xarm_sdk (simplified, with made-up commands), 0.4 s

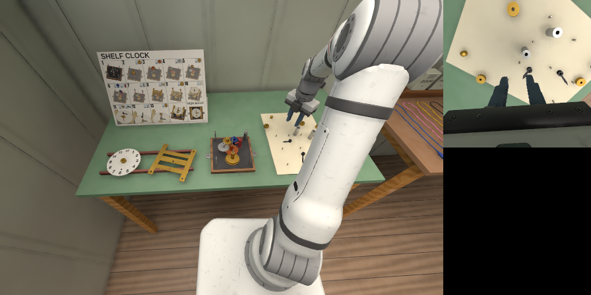R 541 -149 98, 0 1 -100, -76 -65 0, 31. Camera -2 150 625, 60 0 -80, 0 -100 0
arm.set_servo_cartesian([541.4, -149.1, 97.7, -179.9, 0.5, -49.2])
arm.set_gripper_position(236)

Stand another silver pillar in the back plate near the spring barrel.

arm.set_servo_cartesian([548.8, -189.4, 77.4, -180.2, 0.2, -45.1])
